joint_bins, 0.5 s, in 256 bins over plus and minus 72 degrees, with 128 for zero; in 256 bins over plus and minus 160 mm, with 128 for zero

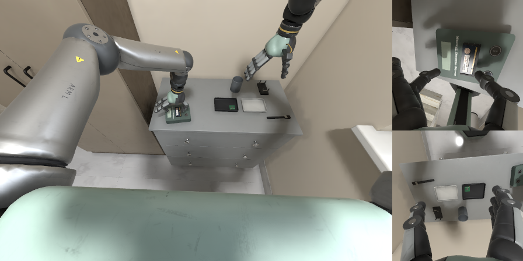R joints 125 28 -124 75 -83 33 40, 616 -267 312, 0 0 -100, 0 100 0, 126, tips 0 -75 145, 23 74 147, 0 74 147, -23 74 147. L joints 100 5 -129 67 -70 19 -110, 615 145 68, -3 21 -98, 16 -96 -21, 66, tips 0 43 141, 23 -102 129, 0 -41 142, -23 -102 129. Torso joints 760. Camera 125 2 652, 52 2 -85, 4 -100 0

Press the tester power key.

128 128 128 128 128 128 128 255 128 128 128 128 128 128 128 128 128 128 128 128 126 124 129 127 128 127 131 134 128 128 128 128 128 128 128 128 128 128 128 128 128
